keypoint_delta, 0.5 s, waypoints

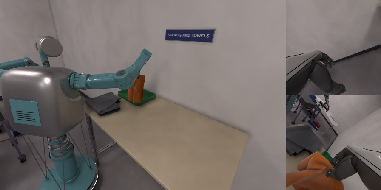R -46 314 1026, 8 98 18, -70 -7 71, 7, tips 15 31 125, 21 54 126, 2 52 128. L -966 426 1273, 2 100 9, -27 9 -96, 68, tips 15 -5 124, 21 -88 125, 4 -88 125. Base. Camera 1438, 1 42 91, 100 -2 0

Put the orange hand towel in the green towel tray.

R568501526496500505506501496t504535486i498480491m503485492 L500500500501500504499500496t500500500i500500500m500500500 B500500500
